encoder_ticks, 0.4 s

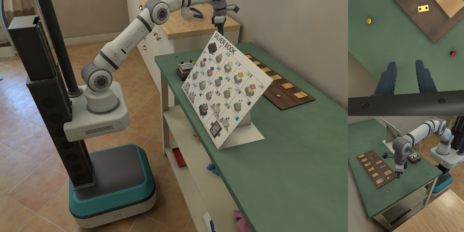R joints -15 50 42 -7 83 51, 764 163 961, 12 -9 -99, -58 -82 0, 30. Torso joints 359. Base. Camera 98 -1033 1506, 23 73 -64, 95 -31 -1
1876,2615,2529,1970,2987,2627,30,359,0,0,2048

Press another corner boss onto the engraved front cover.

1876,2615,2530,1970,2987,2627,30,359,64,0,2048
